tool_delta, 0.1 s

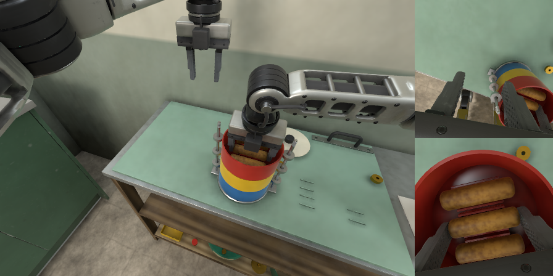R 111 360 301, 7 98 20, 94 0 -34, 87. L -7 219 433, 0 100 0, 98 0 -17, 50. Base. Head 0 46. Camera 518, 0 72 69, 100 0 0

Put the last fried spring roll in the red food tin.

R500500501500500500507 L500500500 B500500500
